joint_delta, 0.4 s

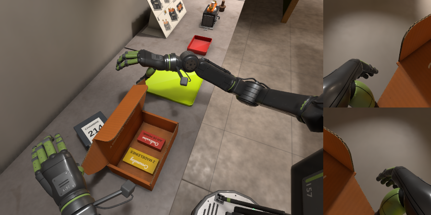R joints 44 37 -20 88 70 -30 -20, 677 -222 217, 71 38 -59, 52 28 81, 84, tips 15 -3 124, 21 96 125, 4 96 125, -13 97 122, -27 94 107. L joints 49 29 -34 92 36 -27 13, 681 105 210, 71 -38 -59, -52 28 -81, 85, tips 15 3 125, 21 -96 127, 4 -98 126, -12 -98 122, -28 -102 104. Torso joints 385. Base. Camera 367 166 645, 26 -55 -79, -91 -41 -2

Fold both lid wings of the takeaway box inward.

R440509529610395480614499t501501500i500500500m500501500r500500500l499504498 L448487533596434440540462t501472500i500511501m500508500r500501500l500497499 B500500500
